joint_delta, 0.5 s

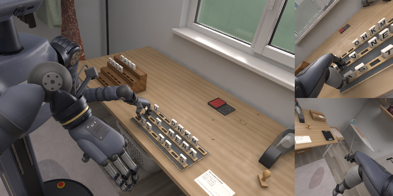R joints 102 51 -68 112 76 -98 58, 513 -203 1225, 0 0 -100, 100 0 0, 96, tips 15 -12 123, 21 106 124, 4 106 125, -13 107 122, -28 104 102. L joints -18 18 15 128 -11 -87 52, 361 437 836, 4 7 -100, -53 -85 -8, 25, tips 15 -27 124, 24 -67 126, 6 -67 125, -10 -40 66, -21 -39 60. Torso joints 721. Base. Camera 680 -490 1646, -26 78 -58, 93 36 8

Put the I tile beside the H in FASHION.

L483482486455472565522493t500495499i500503500m500503500r500500499l500499500 B500500500
